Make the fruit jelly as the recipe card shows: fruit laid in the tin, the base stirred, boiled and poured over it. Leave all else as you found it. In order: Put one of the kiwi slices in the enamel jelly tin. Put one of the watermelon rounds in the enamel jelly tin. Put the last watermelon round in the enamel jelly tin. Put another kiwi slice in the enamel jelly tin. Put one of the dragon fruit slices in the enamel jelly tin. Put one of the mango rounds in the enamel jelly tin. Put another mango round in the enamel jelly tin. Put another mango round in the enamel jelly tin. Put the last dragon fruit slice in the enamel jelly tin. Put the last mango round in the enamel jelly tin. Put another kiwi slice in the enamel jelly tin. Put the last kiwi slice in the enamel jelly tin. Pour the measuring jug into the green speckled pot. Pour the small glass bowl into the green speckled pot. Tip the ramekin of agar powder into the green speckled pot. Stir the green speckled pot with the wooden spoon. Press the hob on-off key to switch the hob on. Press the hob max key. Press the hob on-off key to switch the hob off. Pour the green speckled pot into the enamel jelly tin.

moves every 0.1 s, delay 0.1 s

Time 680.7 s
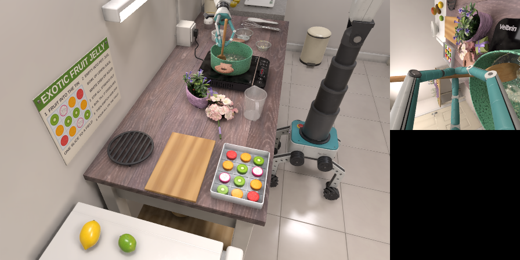C544 R536650542493540409554579531005t500494698i505502699m486508699e625618646

R547499478
R551499496
R550499511
R542499528
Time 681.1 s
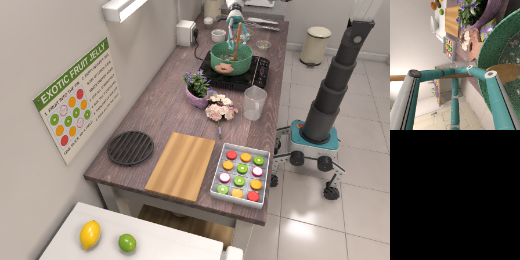C544 R550650541492541409554579530005t500494698i505502699m486508699e633625658

R531499539
R513499547e520499534
R497499548
R479499543
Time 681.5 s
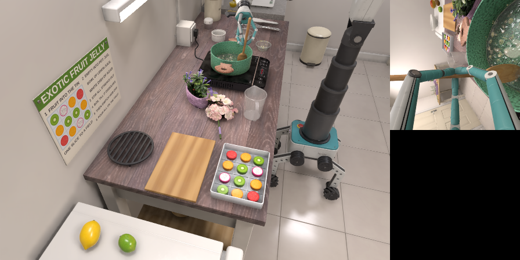C544 R557650556492540409554579530005t500494698i505502699m486508699e641627670

R465499534
R455499519
R451499503
R453498484
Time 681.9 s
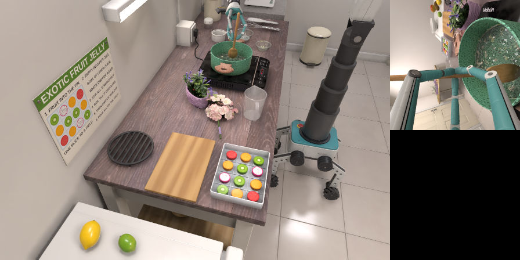C544 R543650565493540409554579530005t500494698i505502699m486508699e634622664

R460499469
R473499457
R488499450
R506498449e494501480
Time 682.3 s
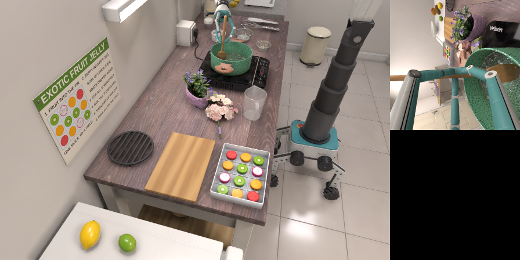C544 R532650553493540409554579530005t500494698i505502699m486508699e625617648

R522499454
R537499465
R547499478
R551499496
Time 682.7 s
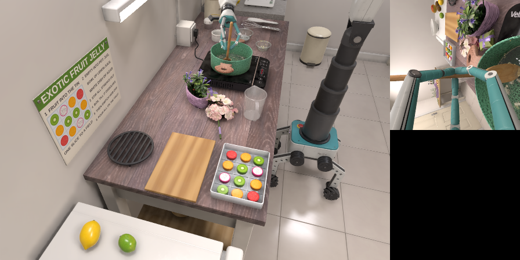C544 R541650539492541409554579531005t500494698i505502699m486508699e628622651

R550499512
R542499528
R531499539e526504541
R513499547
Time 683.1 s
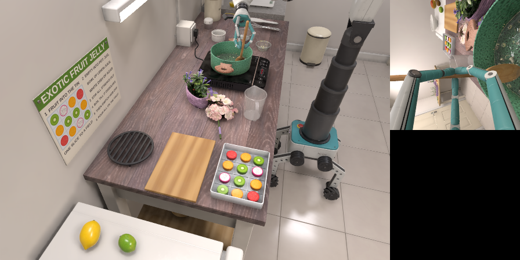C544 R557649547492540409553579530005t500494698i505502699m486508699e638627666

R497499549
R479499543
R466499534
R456499518
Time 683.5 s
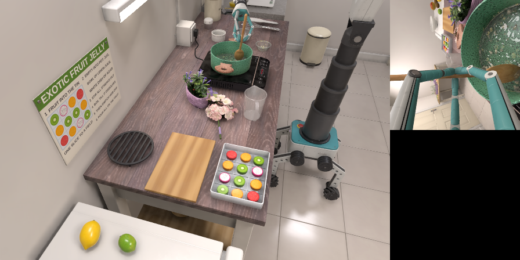C544 R552650563492540409554579530005t500494698i505502699m486508699e640624670

R451499503
R453499483
R459499472
R475499475
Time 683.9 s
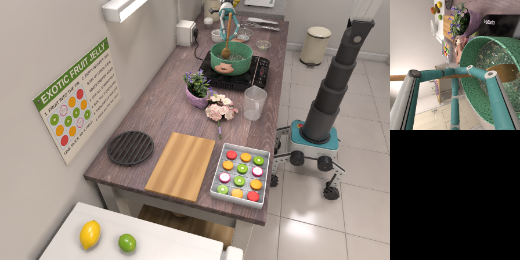C544 R535650561493540408554579530005t500494698i505502699m486508699e628618656

R489499486t499507497m516490493
hold
hold
hold
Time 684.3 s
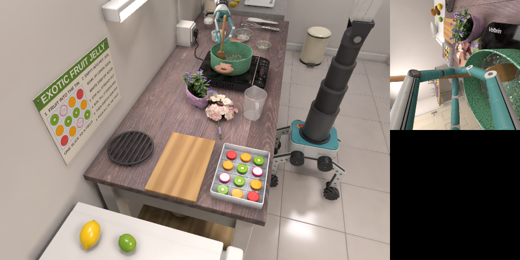C544 R532650558492540409553579530005t500494698i505502699m486509699e626617652

hold
hold
hold
hold
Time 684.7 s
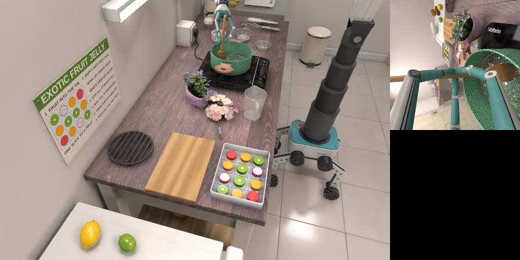C544 R532650558492540409554579530005t500494698i505502699m486509699e626617652

R499499480
R500498462
R509498450
R521499452e503509495
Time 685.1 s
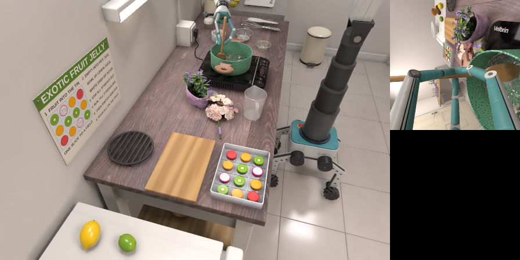C544 R532649548493540409553579530005t500494698i505502699m486509699e624617647

R536499464e512515514
R546499478e519518527
R551499497e525518537
R551499513
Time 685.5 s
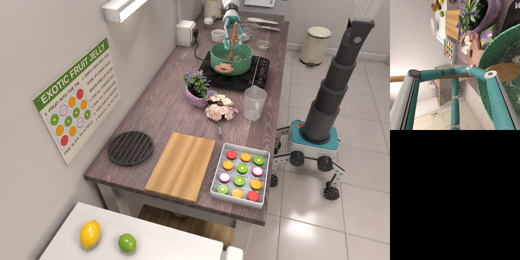C544 R548649540492541409554579530005t500494698i505502699m486509699e630623655

R542498529
R531499539
R513500546
R497500548
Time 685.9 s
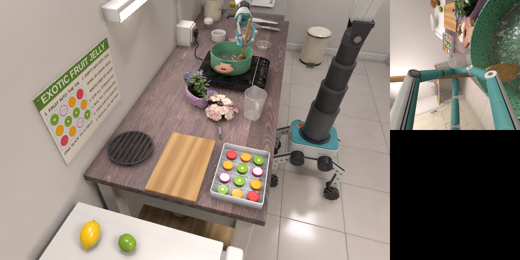C544 R558649552492540409553579530005t500494698i505502699m486509699e640626669

R479499543
R466499534
R456498518
R451499503
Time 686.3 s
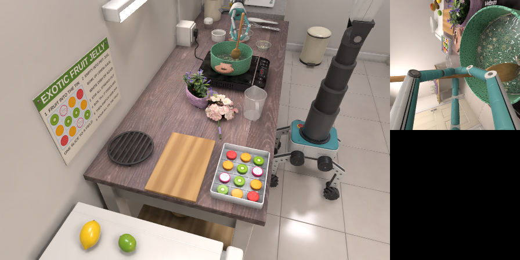C544 R548649565492540409553579530005t500494698i505502699m486509699e637623668

R453499484
R459499470t499507498i489499497
R473499457
R488499450e482491464
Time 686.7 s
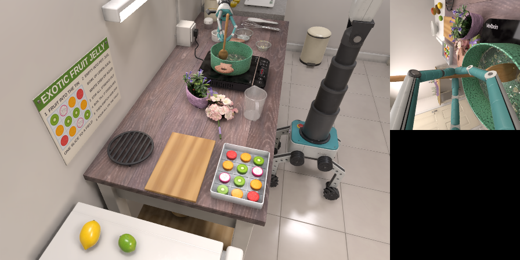C544 R533650557493540408554579530005t500494698i505502700m486509699e626617652

R506499449e494500481
R522499454
R537498465
R547499478
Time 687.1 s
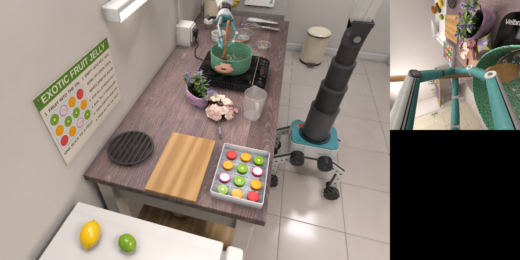C544 R537650541492540409554579531005t500494698i505502700m486509699e626619649

R551499496
R550499512
R542498528
R531499539
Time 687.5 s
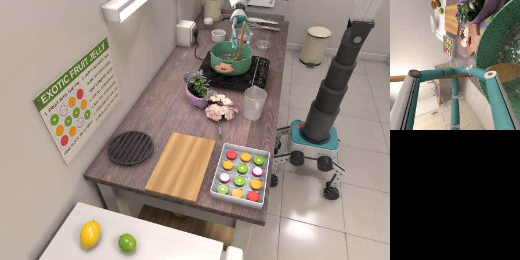C544 R554649544492541409554579530005t500494698i505502700m486509699e635625663

R513499546
R497499548
R479499543
R466500534
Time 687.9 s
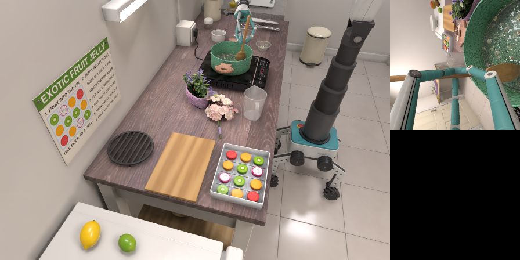C544 R555649560492540409554579530005t500494698i505502700m486509699e641625672

R455499518e474483478
R451499503
R453499484
R460499470
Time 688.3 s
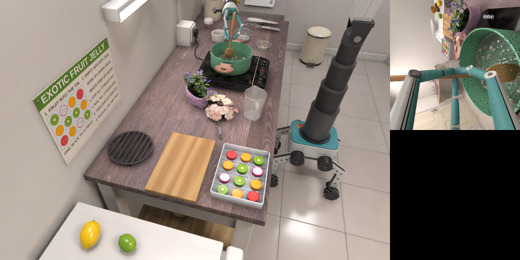C544 R539650564493540408554579530005t500494698i505502700m486509699e631619661

R473498457
R487498450
R506499449
R521499454
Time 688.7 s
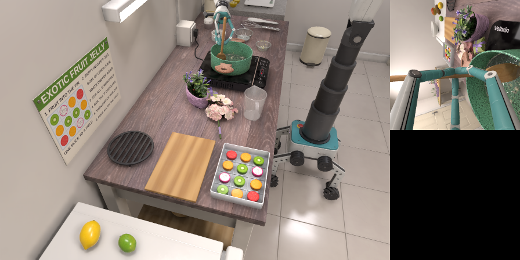C544 R532649548493540409554579530005t500494698i505502700m486509699e624616647

R537499465e513516515
R547499478e519517528
R552499496e524516539
R551499512
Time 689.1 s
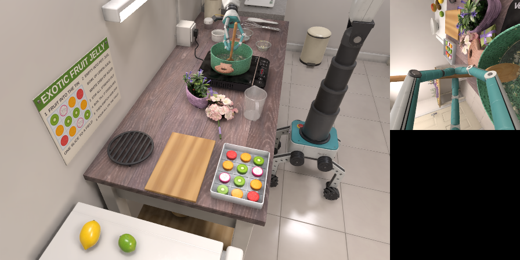C544 R546650539492541409553579530005t500494698i505502700m486509699e630622655

R542499528
R531499540
R513499547
R497499548
